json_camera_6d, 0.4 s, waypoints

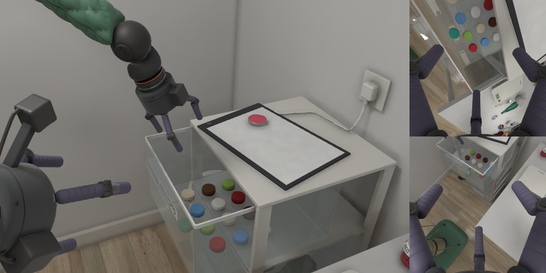R -141 72 450, 36 6 93, 91 -25 -33, 102. L -56 -7 862, 34 70 63, 79 -58 22, 102. Camera 1431, 0 -84 -54
{"right": {"position": [-0.141, 0.072, 0.450], "rotation": [-0.212, -0.966, 0.146, 0.910, -0.250, -0.331], "gripper": 0.102}, "left": {"position": [-0.056, -0.007, 0.862], "rotation": [-0.516, -0.420, 0.747, 0.786, -0.579, 0.218], "gripper": 0.102}}

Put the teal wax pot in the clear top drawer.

{"right": {"position": [-0.140, 0.072, 0.450], "rotation": [-0.213, -0.966, 0.147, 0.909, -0.251, -0.332], "gripper": 0.102}, "left": {"position": [-0.057, -0.009, 0.861], "rotation": [-0.516, -0.419, 0.747, 0.786, -0.577, 0.219], "gripper": 0.102}}
